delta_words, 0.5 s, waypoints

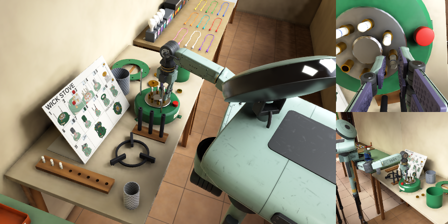R 67 828 1036, 0 100 0, 84 0 -54, 18. Base. Camera 959, 7 67 74, 99 -10 0

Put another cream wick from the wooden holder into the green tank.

R left 73 up 43 near 23 open 4 B500500500
